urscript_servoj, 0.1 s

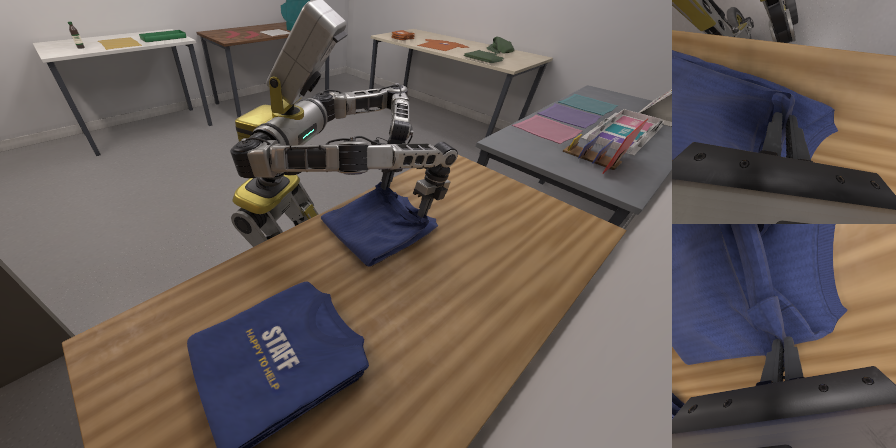R joints 100 -11 -114 40 -65 89 -102, 527 29 881, -7 -12 -99, 50 86 -14, 4. L joints 95 45 -94 118 99 -83 42, 362 125 881, -7 -12 -99, 50 86 -14, 8. Torso joints 325. Base. Camera 619 -847 1540, -32 68 -65, 90 44 2
servoj([1.7473, -0.1987, -1.9875, 0.7040, -1.1401, 1.5575, -1.7840]) # right
rq_move(246) # right
servoj([1.6578, 0.7873, -1.6392, 2.0647, 1.7239, -1.4414, 0.7401]) # left
rq_move(237) # left
set_torso([0.325])
set_base([0.000, 0.000, 0.0000])

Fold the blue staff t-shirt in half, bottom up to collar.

servoj([1.7097, -0.2399, -1.9907, 0.6299, -1.1507, 1.5357, -1.8086]) # right
rq_move(250) # right
servoj([1.6386, 0.8021, -1.6585, 2.0526, 1.6880, -1.4359, 0.7138]) # left
rq_move(238) # left
set_base([0.000, 0.000, 0.0004])
